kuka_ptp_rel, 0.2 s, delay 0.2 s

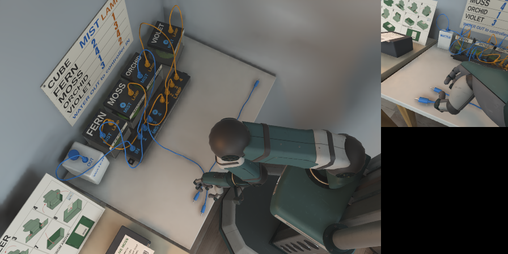R joints -34 63 144 -72 41, 331 224 62, -1 47 -88, 100 4 1, 12, tips 17 27 106, 18 66 108, 6 44 74. Torso joints 725. Base. Camera 253 470 1361, 19 -31 -93, -83 -56 2

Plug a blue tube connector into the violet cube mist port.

PTP_REL {A1 0.06, A2 0.84, A3 -0.53, A4 -0.31, A5 -0.04}
GRIP(12.6)
